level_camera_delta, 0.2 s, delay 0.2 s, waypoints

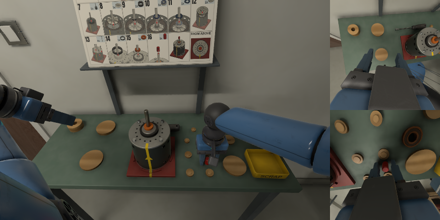R 133 517 323, 0 100 0, 100 0 -3, 34. L -322 288 333, 20 82 54, 94 0 -34, 66. Base. Camera 1314, -3 64 77, 100 5 0

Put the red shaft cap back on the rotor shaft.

R500500500500500500466 L500500500500500500500 B500500500
